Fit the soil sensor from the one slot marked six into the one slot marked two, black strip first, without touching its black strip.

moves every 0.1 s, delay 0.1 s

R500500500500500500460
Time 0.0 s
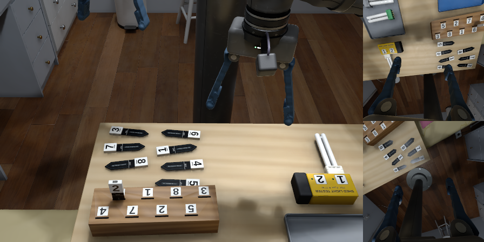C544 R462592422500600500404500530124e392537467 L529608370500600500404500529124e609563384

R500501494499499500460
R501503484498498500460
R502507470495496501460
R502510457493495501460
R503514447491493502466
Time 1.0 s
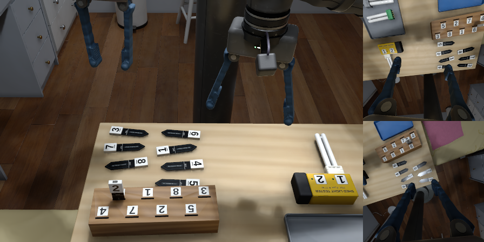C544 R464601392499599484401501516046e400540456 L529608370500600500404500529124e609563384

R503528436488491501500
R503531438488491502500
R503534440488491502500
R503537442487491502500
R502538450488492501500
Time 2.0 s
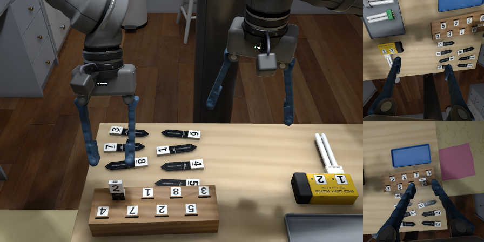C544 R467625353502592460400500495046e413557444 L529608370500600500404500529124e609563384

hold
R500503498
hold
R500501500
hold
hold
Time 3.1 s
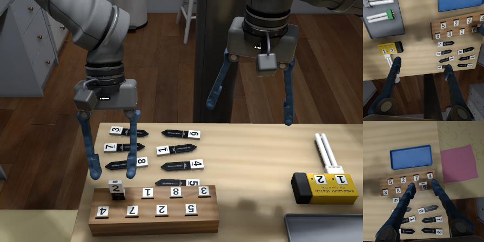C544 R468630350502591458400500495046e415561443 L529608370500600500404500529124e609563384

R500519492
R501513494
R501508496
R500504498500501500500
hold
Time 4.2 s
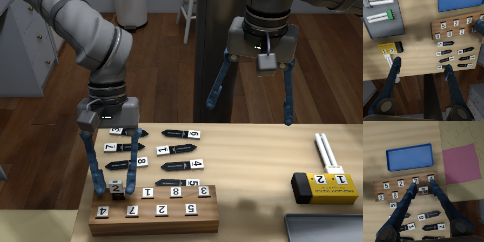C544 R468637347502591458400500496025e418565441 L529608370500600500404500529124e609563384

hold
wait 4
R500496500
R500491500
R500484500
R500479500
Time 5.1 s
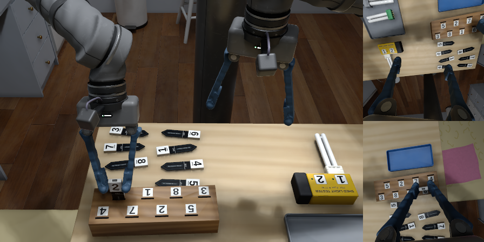C544 R468635347502591458400500496023e418564441 L529608370500600500404500529124e609563384

R500474500
R501472499
R506471497
R514472494
R527478488
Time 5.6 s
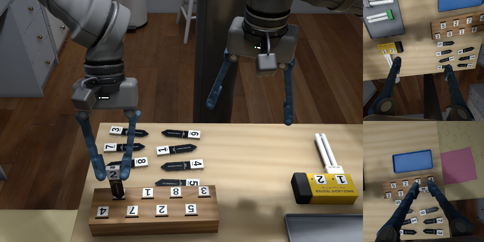C544 R469625347502591458400500496023e417558441 L529608370500600500404500529124e609563384

R538484483e532494480
R544494481
R542500482
R534507485499500500500
R526511489
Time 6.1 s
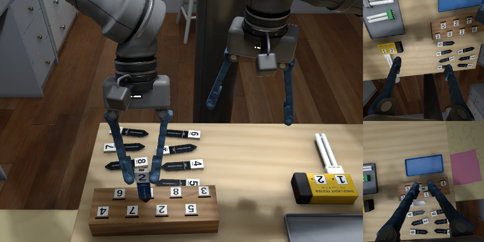C544 R484621341502591459400500496023e430555434 L529608370500600500404500529124e609563384

R517513493
R509512496
R504509498
R501506499
R501504500
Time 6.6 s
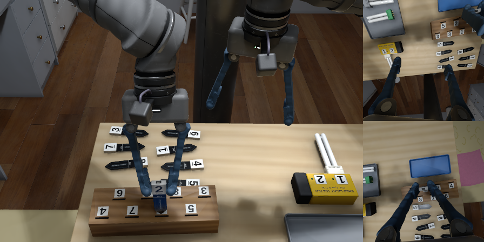C544 R489625338502591458400500496023e437558431 L529608370500600500404500529124e609563384

hold
hold
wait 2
R500501500
R500502499
R500504499
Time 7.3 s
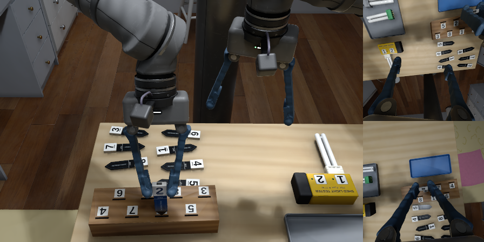C544 R489626338502591458400500496023e437559431 L529608370500600500404500529124e609563384

R500504500
R500505500
R500505500
hold
hold
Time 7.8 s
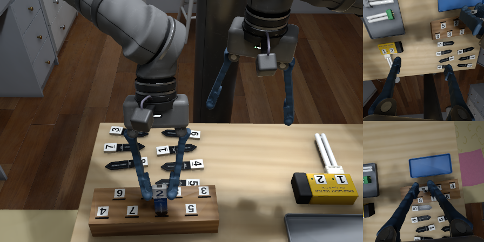C544 R490628338502591458400500496023e437559431 L529608370500600500404500529124e609563384

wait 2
R500504500
R500509500
R500514500
R500517500
R500518500
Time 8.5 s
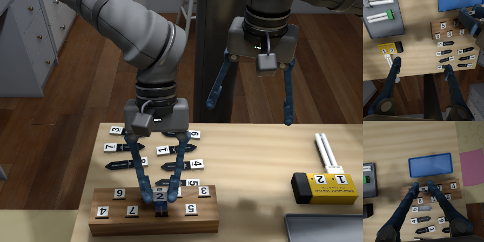C544 R490630338502591458400500496023e437561431 L529608370500600500404500529124e609563384

R500517500
R500514500
R499510500
R499506500
hold
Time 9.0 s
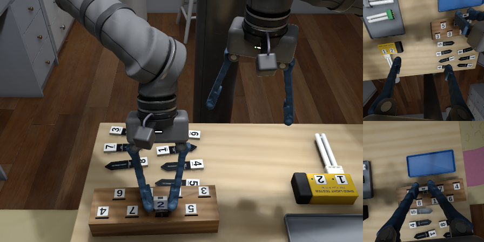C544 R490636338502591458400500496023e438565431 L529608370500600500404500529124e609563384

hold
hold
hold
R500501500500500500523
hold
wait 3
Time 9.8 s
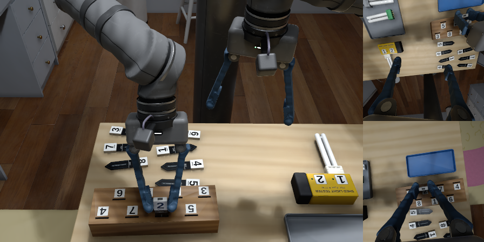C544 R489637338502591458400500496030e438565431 L529608370500600500404500529124e609563384

hold
R500496502
R500489505
R500477510e488489503
R500463516
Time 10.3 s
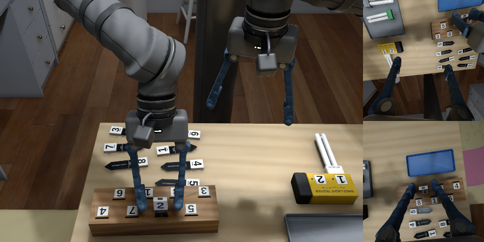C544 R489636339502591458400500496046e438564431 L529608370500600500404500529124e609563384

R500452519
R499446519
R499449516
R500459512
R500473507
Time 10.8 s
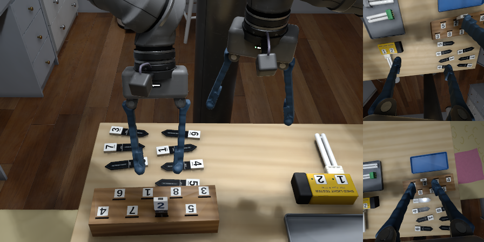C544 R489617346502590457400500496046e430554433 L529608370500600500404500529124e609563384

R500486504
hold
hold
hold
hold
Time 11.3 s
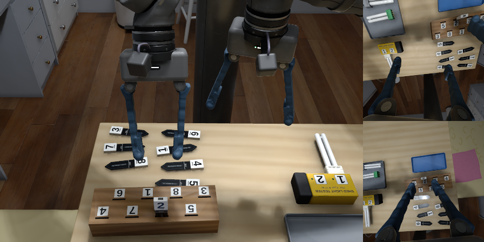C544 R489612347502591458400500496046e429549434 L529608370500600500404500529124e609563384

hold
hold
hold
hold
hold
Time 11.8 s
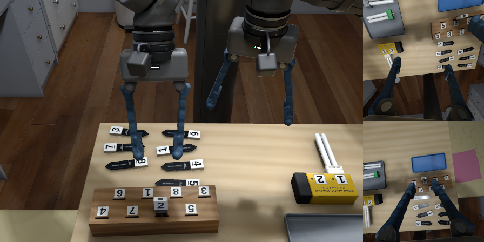C544 R489612347502591458400500496046e429549434 L529608370500600500404500529124e609563384

hold
hold
hold
hold
hold
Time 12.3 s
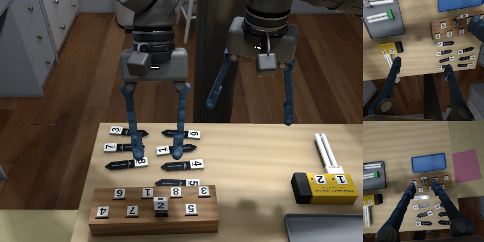C544 R489612347502591458400500496046e429549434 L529608370500600500404500529124e609563384

done
